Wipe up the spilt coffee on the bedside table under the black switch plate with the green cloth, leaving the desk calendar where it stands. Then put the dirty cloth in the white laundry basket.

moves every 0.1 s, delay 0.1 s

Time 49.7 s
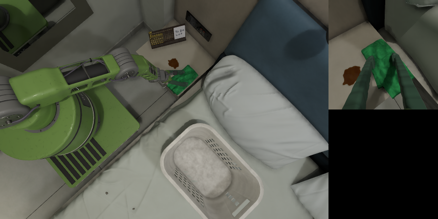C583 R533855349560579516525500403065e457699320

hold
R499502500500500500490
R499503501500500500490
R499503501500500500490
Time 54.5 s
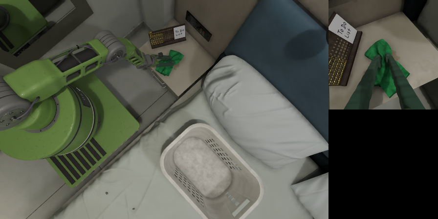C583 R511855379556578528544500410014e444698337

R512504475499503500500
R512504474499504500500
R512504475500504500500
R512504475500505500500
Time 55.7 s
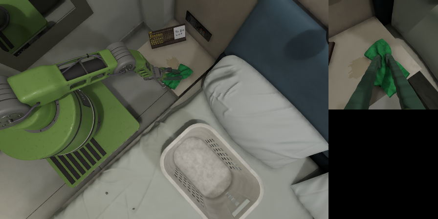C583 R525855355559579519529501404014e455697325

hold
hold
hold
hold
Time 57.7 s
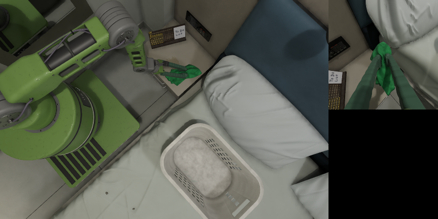C583 R530796341575566504505501400014e463644334

R508450478499509495500
R508451476499509495500
R509451475499510496500
R509453473499510496500
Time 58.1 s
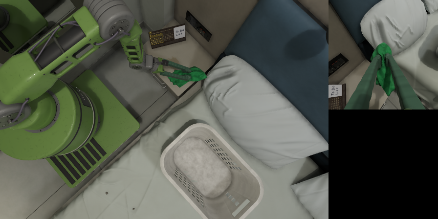C583 R533774331578562494493500400014e462626332

R508454471499509497500
R509455469499509497500
R509456468499509497500
R509459466499509498500
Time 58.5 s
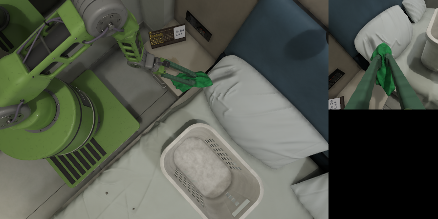C583 R537754318580559485481500402014e461610324

R509460464499509498500
R509462462499510499500
R510464461499510499500
R510467459499509499500
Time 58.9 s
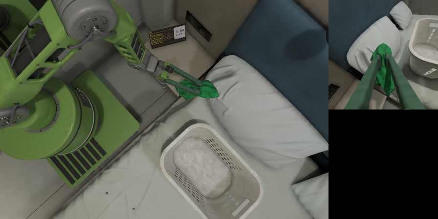C583 R541737301578557475469499405014e459595313

R510469456500509500500
R510473453500509500500
R511477452500510501500
R512481451500510501500
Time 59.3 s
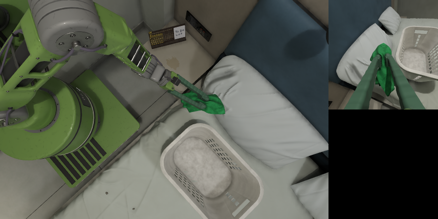C583 R545725281574558466458500409014e457585300

R511485450500510501500
R510490448501510501500
R511494447501510502500
R511499447501509502500
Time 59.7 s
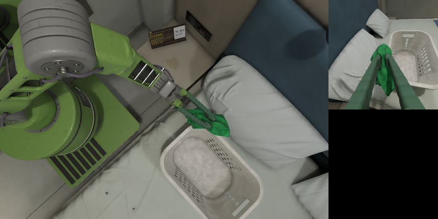C583 R550720258567561457446500416013e457581287

R510503447501509502500
R510508448501510502500
R510511448501509502500
R509514449501509502500
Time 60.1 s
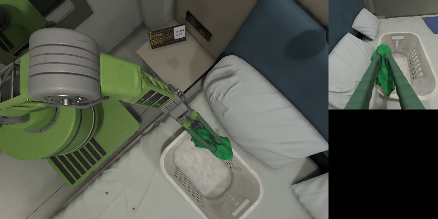C583 R554723234558564450436499424013e461585275

R509516449502509502500
R509518451502508502500
R508519452502508501500
R507519455502507501500
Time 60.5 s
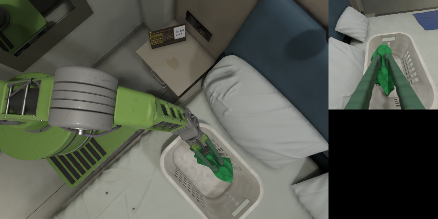C583 R558731212550568446427499432013e466593263

R506517460502506501500
R504514468501505501500
R503511476501504501500
R502506487
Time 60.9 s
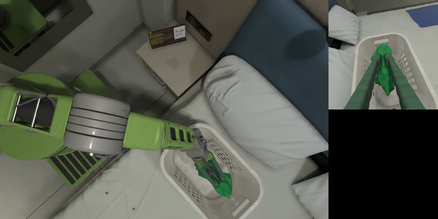C583 R560738197544570444422499437013e469601255

hold
hold
hold
R500500500500502500500
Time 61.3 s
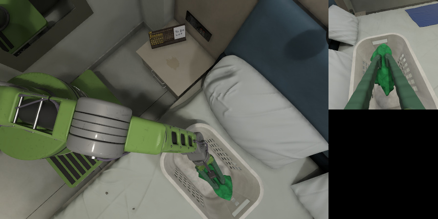C583 R560738196544570444422499437013e470601254

hold
hold
hold
hold
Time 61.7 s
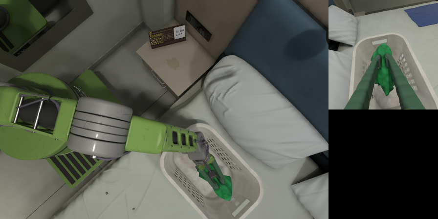C583 R560738196543570444421499438013e470601254

hold
hold
hold
R500502499
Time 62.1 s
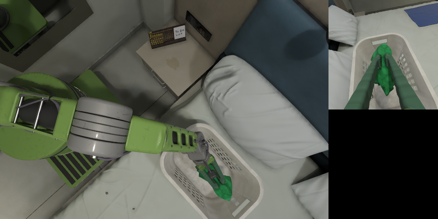C583 R560738196544570444421499438013e470601254

R503512496
R507524492501501500500
R510534490502501500500
R511540488502501500500
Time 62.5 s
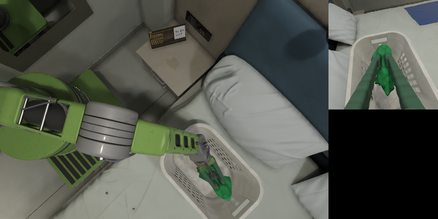C583 R563748193542571444421499439013e473610252

R511545488
R512548488501500500500
R512550488501500500500
R511550488502500500500
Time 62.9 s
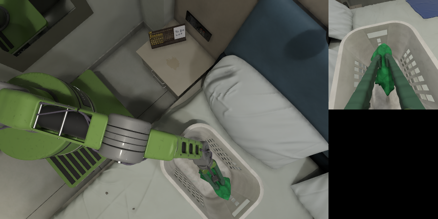C583 R568769188541573445420499440013e478631248

R509551490
R509550491501500500500
R508550493
R506548494
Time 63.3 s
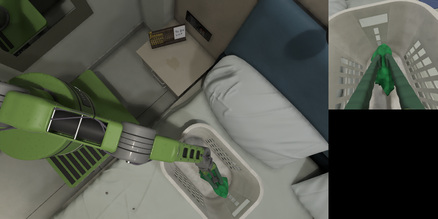C583 R571791184540575447420499440013e478656245

R504542496500500499500
R504534498500499499540
R503526499500499499540
R501519499500500499540
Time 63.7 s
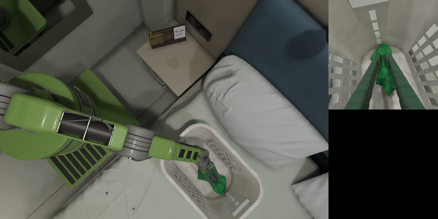C583 R573807183540575447421500439013e475675245

R501510499500500499540
R501503500500500499540
R500500500500500500533
hold
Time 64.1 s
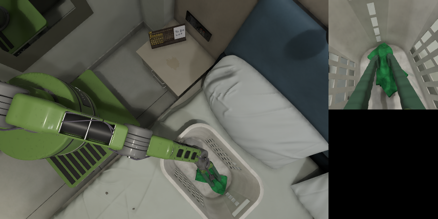C583 R573809183541575447421500439036e474679245

hold
hold
hold
hold
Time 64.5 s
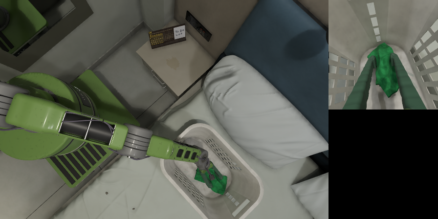C583 R573809182541575447421500439054e474679245

R500493501500500500507
R500484502500499500509
R499474503
R497469503500500500504
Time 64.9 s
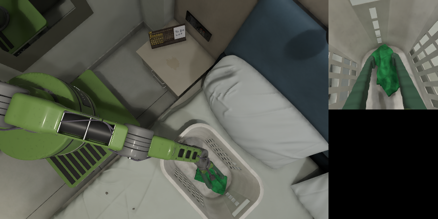C583 R573803183541574448422500438063e476670245

R496461505
R494455507500500500504
R492451508
R491451509499501500504
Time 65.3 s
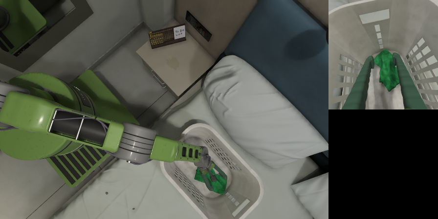C583 R571784186543574448422501437071e479646245

R490451510
R489452511499501501515
R489452512499501500500
R488452513499501500526
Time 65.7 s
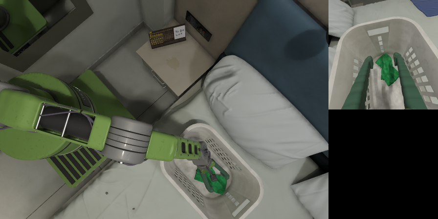C583 R566763191544572446422501438087e477624249

R488453514498501500500
R488454515498501500522
R488459515498500500500
R489463512499500500512
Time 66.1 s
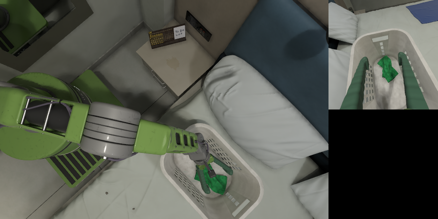C583 R561743198545570445422501438118e471604254

R491470510499501500500
R493478509499501500500
R496488505
hold
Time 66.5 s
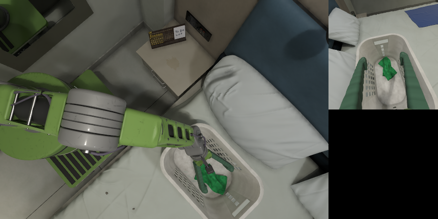C583 R558732201545569444422501438125e467596258

hold
hold
hold
hold
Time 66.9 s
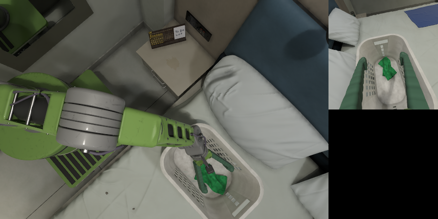C583 R558732201545569444421500438125e467596258

hold
hold
hold
hold
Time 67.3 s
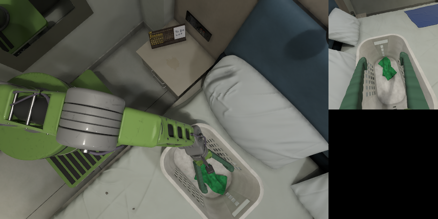C583 R558732201545569443421500438125e467596258

hold
hold
hold
hold
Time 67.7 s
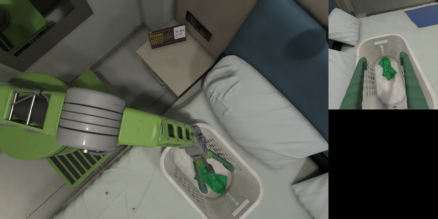C583 R558732201545569443421500438125e467596258

hold
hold
hold
hold
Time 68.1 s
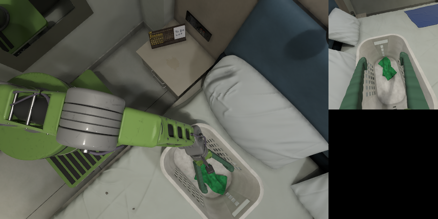C583 R558732201545569443421500438125e467596258

done
